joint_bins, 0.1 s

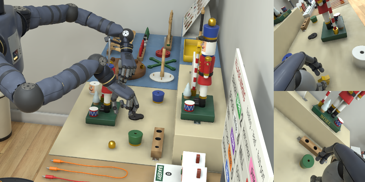R joints 79 49 -78 108 53 -75 59, 583 -191 142, 0 0 -100, 100 3 0, 37, tips 16 21 125, 24 73 126, 7 73 125, -10 40 66, -21 39 60. L joints 81 59 -95 77 128 -63 -60, 536 304 54, -19 -8 -98, -38 92 0, 20, tips 15 -29 125, 24 -65 126, 7 -64 126, -10 -40 66, -21 -39 60. Torso joints 649. Base. Camera 668 -1728 953, -2 90 -42, 100 5 5

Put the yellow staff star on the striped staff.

128 128 128 128 128 128 128 101 128 128 128 128 128 128 128 128 128 128 128 128 128 128 128 126 127 128 126 128 129 126 29 128 127 128 128 130 128 128 130 128 128 128 128 128 128 128 128 128 128 128
